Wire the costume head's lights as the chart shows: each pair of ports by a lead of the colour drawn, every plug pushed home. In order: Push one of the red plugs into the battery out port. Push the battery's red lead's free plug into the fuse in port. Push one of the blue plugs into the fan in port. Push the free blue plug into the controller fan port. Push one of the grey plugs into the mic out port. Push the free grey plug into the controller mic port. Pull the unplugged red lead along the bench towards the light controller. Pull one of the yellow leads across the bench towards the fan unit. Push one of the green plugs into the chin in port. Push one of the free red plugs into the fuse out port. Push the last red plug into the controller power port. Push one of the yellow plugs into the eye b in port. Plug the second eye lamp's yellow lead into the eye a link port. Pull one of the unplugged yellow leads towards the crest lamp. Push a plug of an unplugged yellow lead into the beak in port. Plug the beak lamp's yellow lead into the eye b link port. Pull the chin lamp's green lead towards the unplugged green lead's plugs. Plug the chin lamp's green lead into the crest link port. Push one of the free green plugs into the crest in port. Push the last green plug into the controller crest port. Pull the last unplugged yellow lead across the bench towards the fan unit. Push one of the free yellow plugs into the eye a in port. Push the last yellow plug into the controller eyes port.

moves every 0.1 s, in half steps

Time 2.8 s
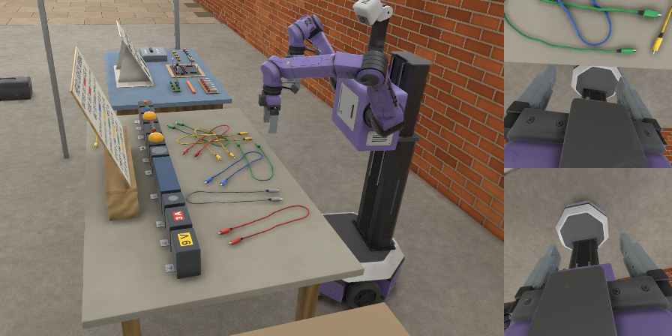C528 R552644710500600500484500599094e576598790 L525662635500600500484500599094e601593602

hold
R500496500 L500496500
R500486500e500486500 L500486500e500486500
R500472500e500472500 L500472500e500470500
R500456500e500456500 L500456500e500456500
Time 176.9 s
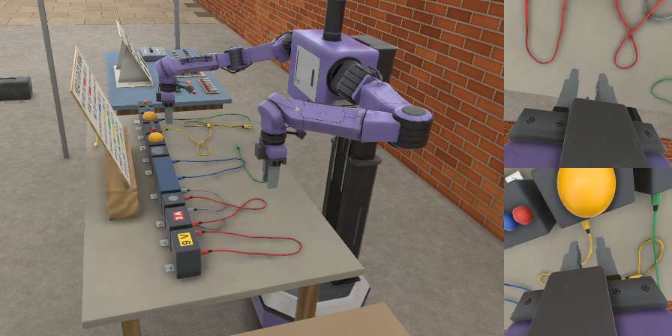C528 R426675668499600500486500599027e489622723 L520658524500600500470500595030e601601501

R593490511499596498503e536482567
R595502510499602498500e538484563
R595506510499604498500
R597506509499604498500
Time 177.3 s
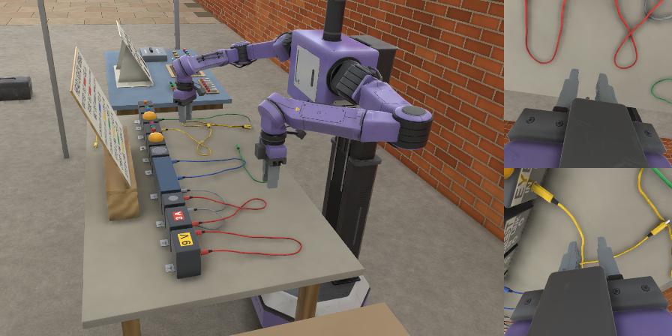C528 R442673670499600500544500590030e496619735 L520658524500600500470500595030e601601501

R597506509499602498500e536478548
R591504508499598498500e535480542
R582504508501590497500e532482537
R565504507501570497500e524482528
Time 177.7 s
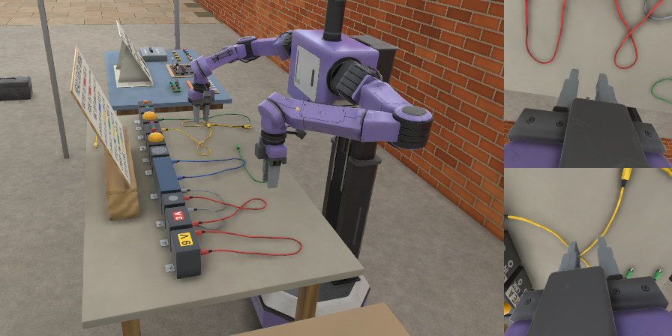C528 R459674672499600500589500545030e502615743 L520658524500600500470500595030e601601501

R545502505499550498500e519490519
R525502503499528498500
hold
hold
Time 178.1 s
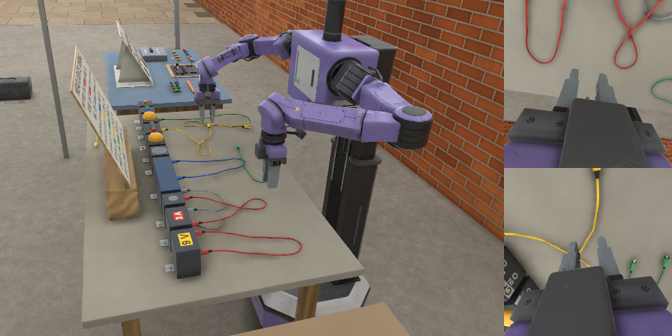C528 R463675672500600500596500529030e504613745 L520658524500600500470500595030e601601501

hold
R500500535
R498500574
R497500619
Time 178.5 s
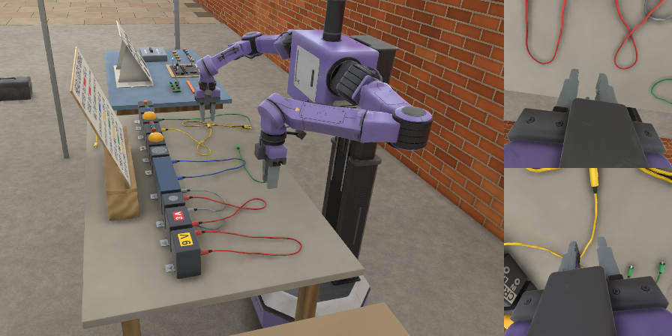C528 R463675677500600500596500529030e507611748 L520658524500600500470500595030e601601501

R497500638
R498498623500498500500
R497498591
R498498550
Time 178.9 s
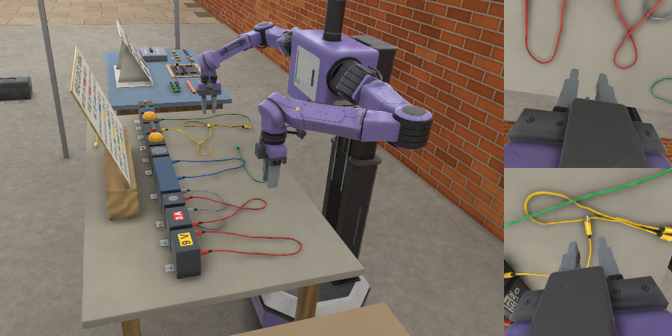C528 R463674699500600500595500530030e520601757 L520658524500600500470500595030e601601501

hold
hold
hold
R501522495500504500500
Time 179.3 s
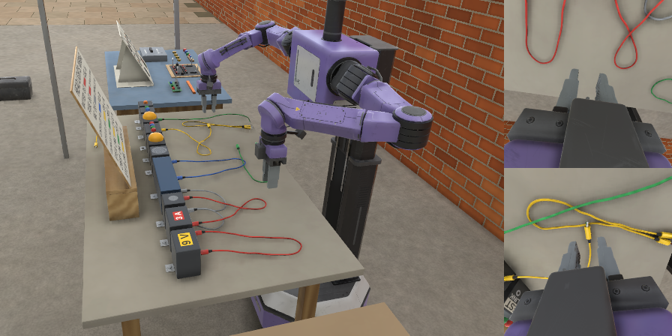C528 R463674701500600500595500530030e522600757 L520658524500600500470500595030e601601501

R502544487500506500500
R502568485500508500500
R501576486500506500500
R501568490
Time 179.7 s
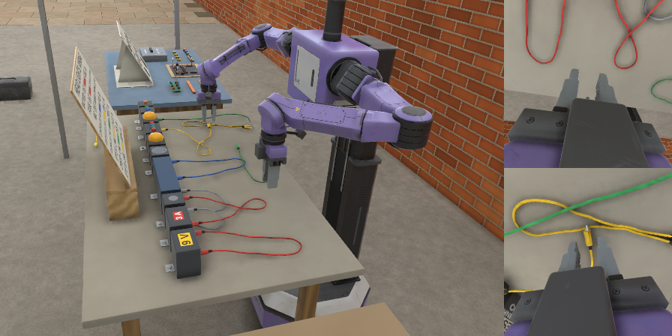C528 R463686699500600500596500526030e519604756 L520658524500600500470500595030e601601501

R501552495501502502500
R501532497
R502518499
hold
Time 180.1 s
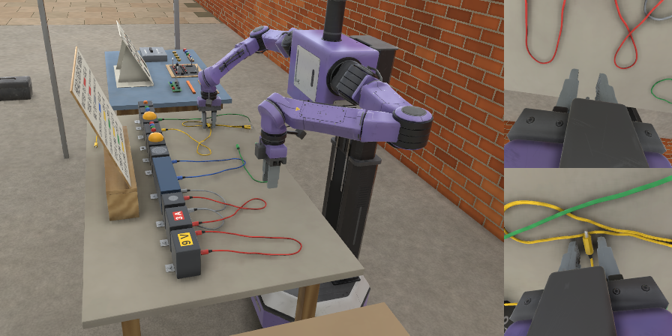C528 R463692698500600500597500526030e517606755 L520658524500600500470500595030e601601501

hold
hold
R500500500500500500470
hold
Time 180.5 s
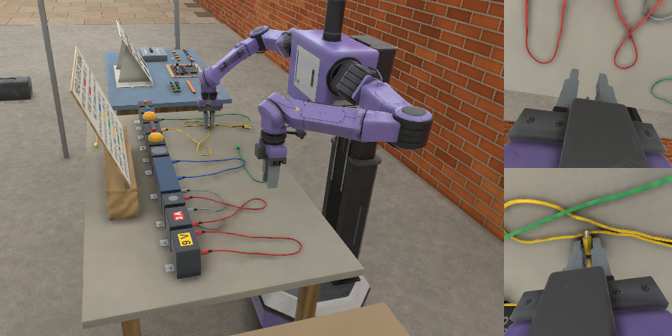C528 R463692698500600500597500526011e517606755 L520658524500600500470500595030e601601501

hold
hold
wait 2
R505498481
R509490464
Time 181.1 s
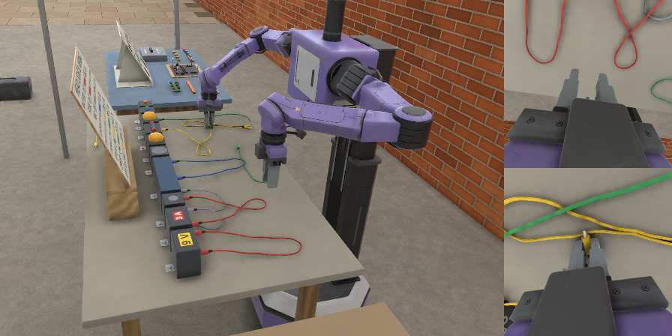C528 R463692696500600500597500526011e517607754 L520658524500600500470500595030e601601501

R509460462
R505428466500496500500
R494412459500480500500e490498495
R484418442500460500500e470514481
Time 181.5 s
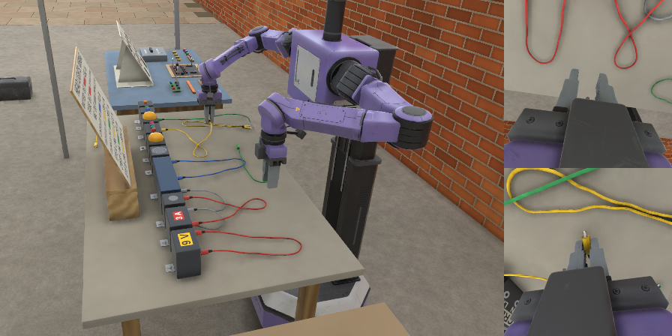C528 R464680689499600500595501532011e515606754 L520658524500600500470500595030e601601501

R472446416499438498500e445540459
R462474399500424500500
R457492388500416500500
R458498385500414500500
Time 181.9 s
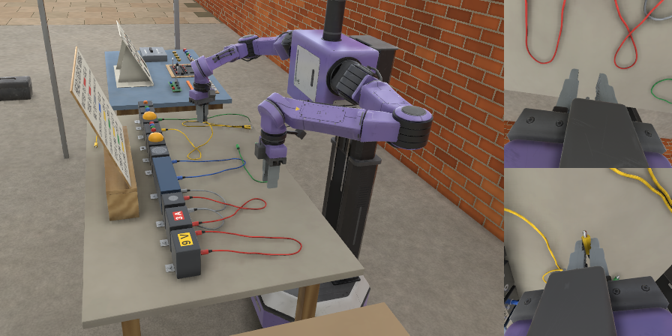C528 R457675672500600500571500570011e504613745 L520658524500600500470500595030e601601501

R460500384498414501500e428546408
R460498384498414501500e435542404
R460500384498414501500e443540399
R458498385499414503500e447530394
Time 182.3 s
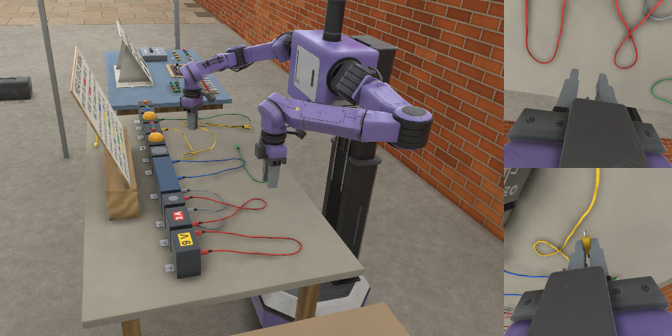C528 R450675652501600500526500597011e492621728 L520658524500600500470500595030e601601501

R459502387499414503500e455524392
R457506391499418503500e463522389
R454522406498432501500e475526393
R454540425498450501500
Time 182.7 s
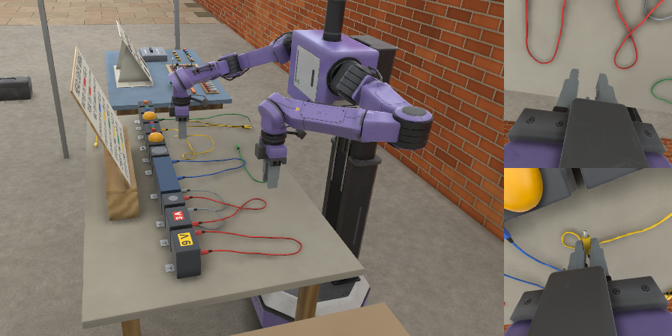C528 R442677633501600500480500598011e484625708 L520658524500600500470500595030e601601501

R459550452498470501500
R467548476499486503500
R479534492
hold
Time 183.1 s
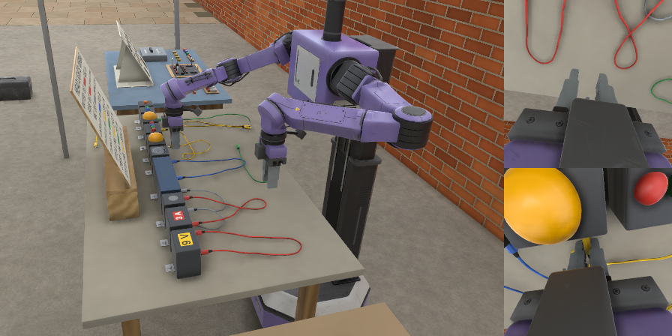C528 R437684629500600500470500595011e484628699 L520658524500600500470500595030e601601501

hold
hold
hold
R496502500
R490502499
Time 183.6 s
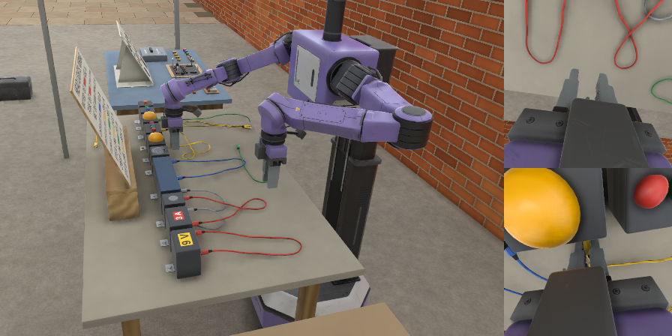C528 R437685629500600500470500596011e484628698 L520658524500600500470500595030e601601501

R485502498
R484500496
R482500494
R482500494
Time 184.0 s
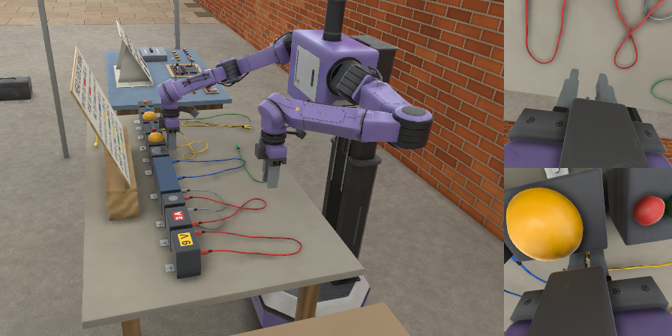C528 R434685628500600500470500595011e483628696 L520658524500600500470500595030e601601501

R481500495e499502479
R481500495500500500500
hold
R487500498
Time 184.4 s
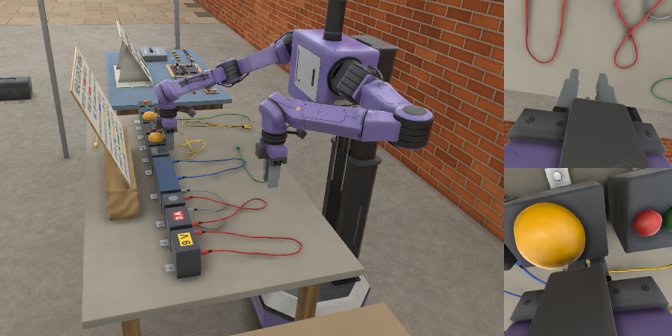C528 R432685627501600500470501595011e483628693 L520658524500600500470500595030e601601501

R490500499
hold
hold
R485500498
R481500495
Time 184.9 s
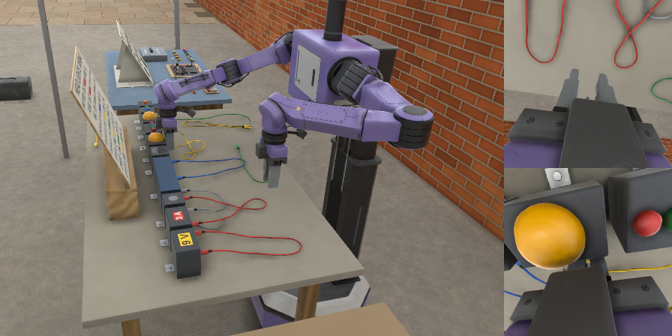C528 R432685627501600500470501595011e483628693 L521658524500600500470500595030e601601501

R478500495
hold
hold
hold
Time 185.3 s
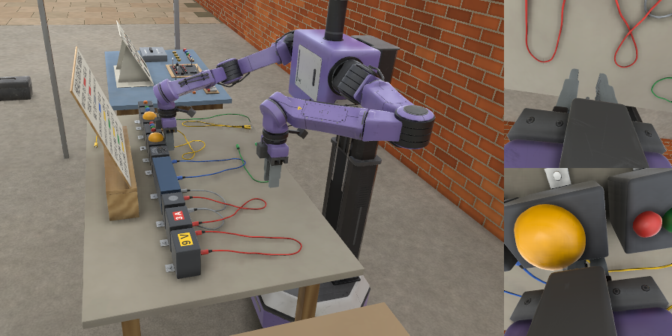C528 R432685627502600500470500595011e483627692 L521658525500600500470500595030e601601501

hold
R476500496
R475500494
hold
hold
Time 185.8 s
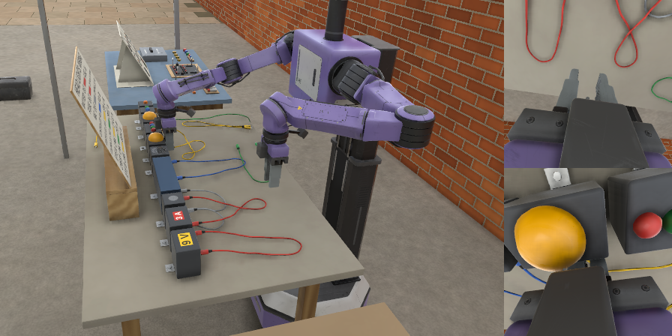C528 R432685627503600501470500595011e483627691 L521658525500600500470500595030e601601501

hold
R486500497
R495500499499500505516
R496500500
R503502501
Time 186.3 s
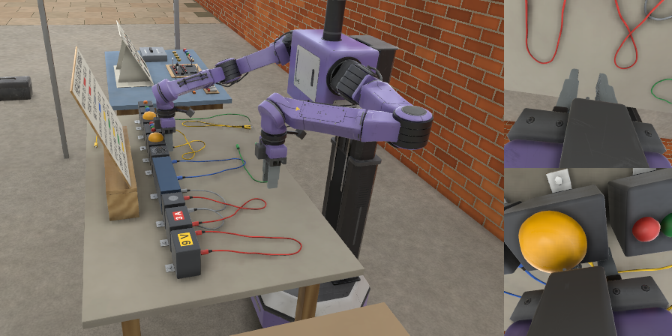C528 R431685627501600500470500596027e483627692 L520658524500600500470500595030e601601501

hold
hold
R501498502
R501490502
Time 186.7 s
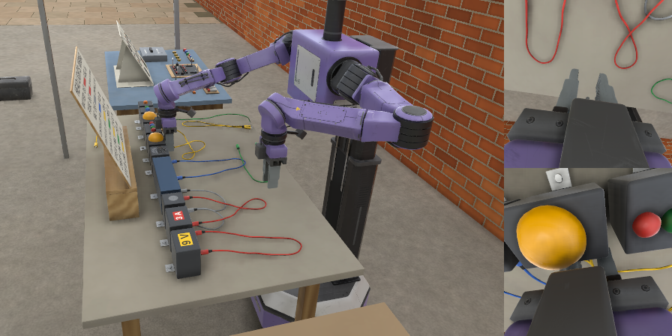C528 R432685627500600500470500595027e483627693 L520658524500600500470500595030e601601501

R509466506e499494517
R520440518e497486537
R535436558e506488579
R546448603500502500500e519486620
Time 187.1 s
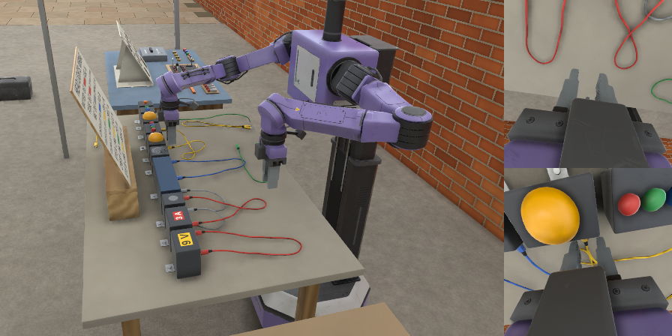C528 R435677630500600500470500595027e483625699 L520658524500600500470500595030e601601501

R551474642e537488646
R552492658499502498503e554484654
R553502664501502497500e570480649
R553504664501504497500e581470640
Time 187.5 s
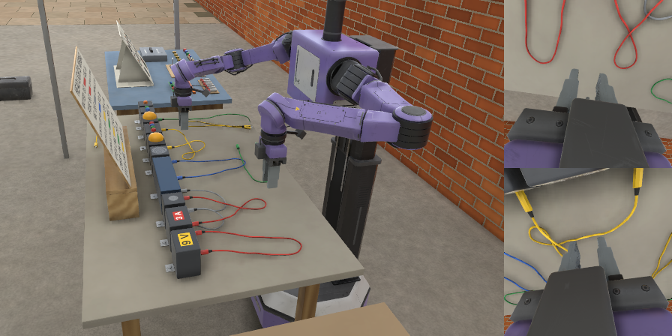C528 R443673656499600499471501596030e491623725 L520658524500600500470500595030e601601501

R553504664e593458633
R550504664
R549504657502502499500
R543504644
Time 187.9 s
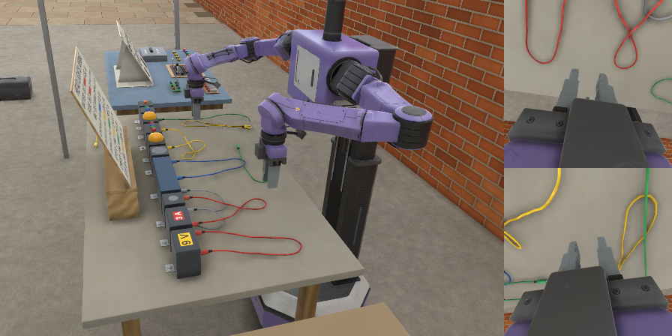C528 R452674684500600499473500596030e508614747 L520658524500600500470500595030e601601501

R536504614
R526502580
R514502543
R505500520
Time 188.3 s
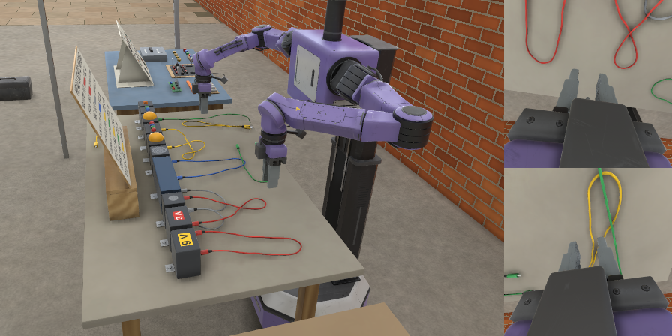C528 R457674700500600500473500596030e518604756 L520658524500600500470500595030e601601501

hold
hold
hold
R500522500500502500493
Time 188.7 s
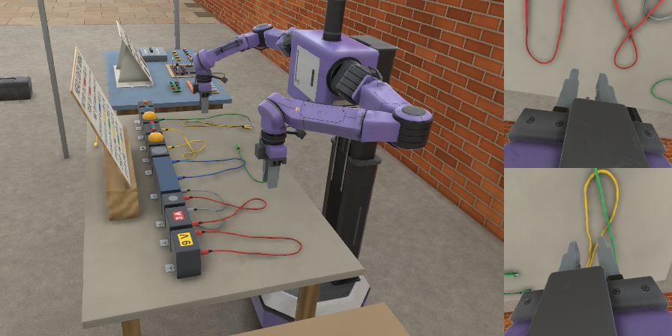C528 R457675701500600500473500596030e519603756 L520658524500600500470500595030e601601501

R500546500500504500488
R503570501500504500500
R503578501500504500500
R502568499
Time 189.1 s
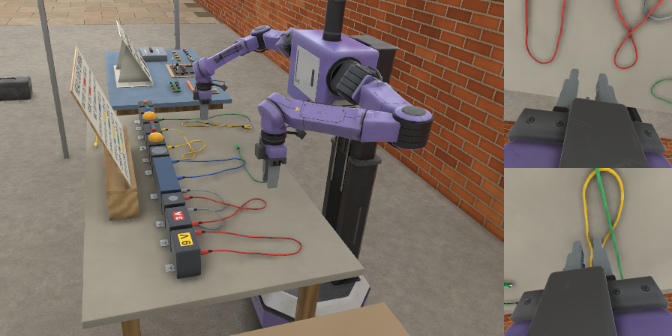C528 R458683701500600500475500597018e518606755 L520658524500600500470500595030e601601501

R500550500
R500530500
R500516500
hold
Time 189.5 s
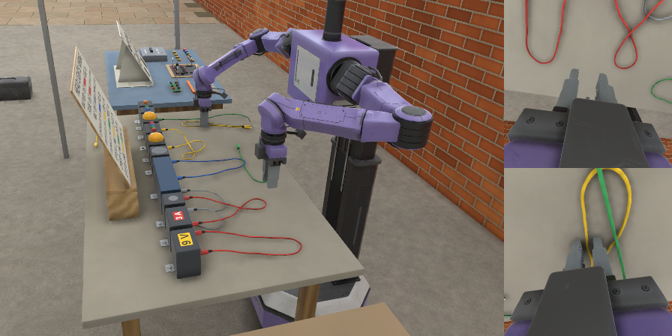C528 R458691701500600500476500597018e516609754 L520658524500600500470500595030e601601501

hold
R500500500
R500500500500500500482
hold
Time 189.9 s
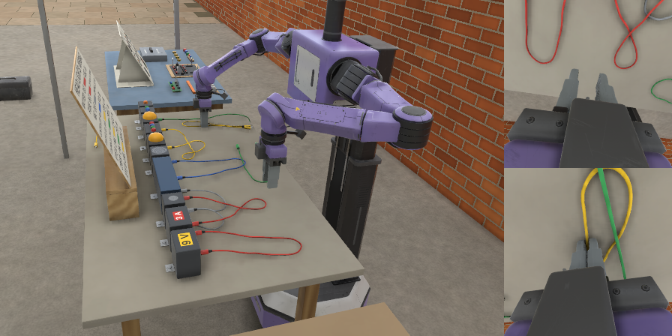C528 R458692701500600500476500597003e516609754 L520658524500600500470500595030e601601501

hold
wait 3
R498480489500510500500
R496462474500518500500e496506498
R491454459500530500500
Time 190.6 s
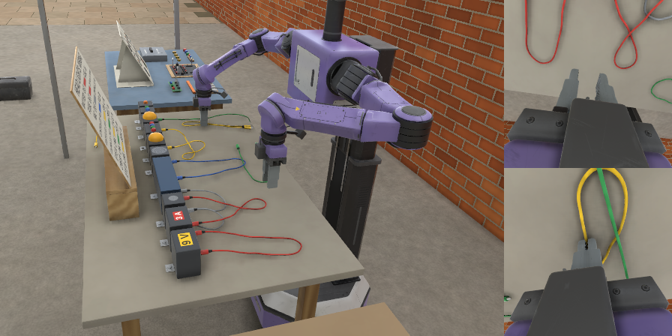C528 R457690700500600500479500598003e516609754 L520658524500600500470500595030e601601501

R489462448500540500500
R484476442500548500500
R480490437500550500500
R479500435500552500500
